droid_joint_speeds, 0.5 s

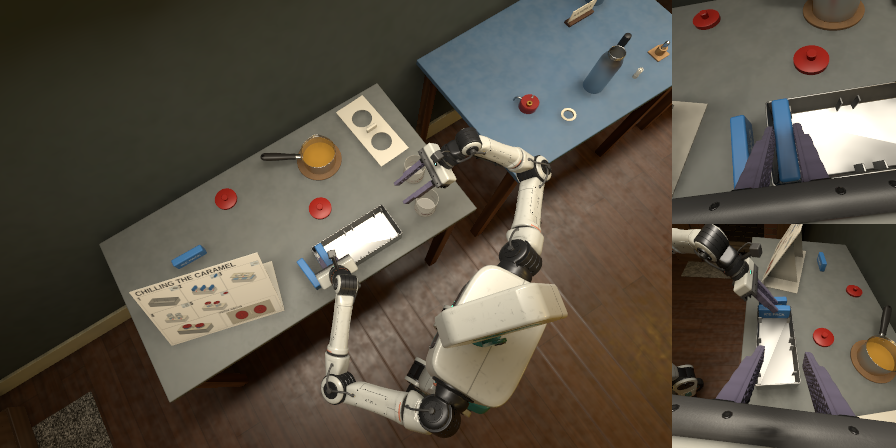R joints 43 73 -7 115 -72 85 -15, 439 -274 306, 43 57 -70, 81 -59 1, 56. L joints 60 19 -62 98 -141 79 39, 581 -5 92, 55 -28 -79, -46 -89 0, 27. Torso joints 386. Base. Camera 233 255 1630, 24 -24 -94, -85 -53 -8

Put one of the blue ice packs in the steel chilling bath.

[0.01, 0.00, 0.00, 0.00, 0.00, 0.00, 0.00, 0.56, -0.03, 0.02, 0.00, 0.00, -0.01, -0.04, 0.00, 0.67, 0.000, 0.000, 0.000, 0.000]
